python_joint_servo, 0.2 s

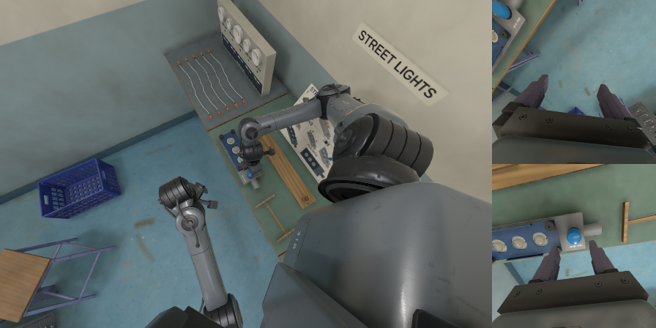R joints 7 56 -39 116 -80 -43 71, 275 -303 936, 0 -1 -100, -82 57 0, 56. L joints 14 -7 -45 99 12 -115 34, 388 -53 1056, 0 0 -100, 0 100 0, 94. Torso joints 619. Base. Camera 183 -50 1725, 15 -31 -94, -91 -42 0
right.servo_j([0.127, 0.985, -0.682, 2.025, -1.389, -0.751, 1.237])
right.gripper.move(0.056)
left.servo_j([0.246, -0.124, -0.777, 1.735, 0.204, -2.004, 0.596])
left.gripper.move(0.094)
torso.move(0.619)
base.move(0.000, 0.000, 0.000)

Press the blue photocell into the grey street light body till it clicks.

right.servo_j([0.245, 1.050, -0.771, 2.112, -1.452, -0.676, 1.377])
left.servo_j([0.246, -0.123, -0.777, 1.737, 0.204, -2.007, 0.596])
